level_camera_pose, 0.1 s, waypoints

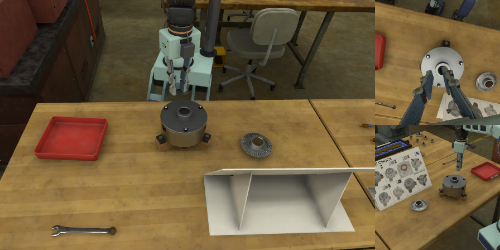R -2 493 628, 0 100 0, 85 0 53, 24. Base. Camera 1583, 4 73 69, 100 -6 0
R499623407500600500585500553024 B500500500

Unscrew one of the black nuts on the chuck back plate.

hold
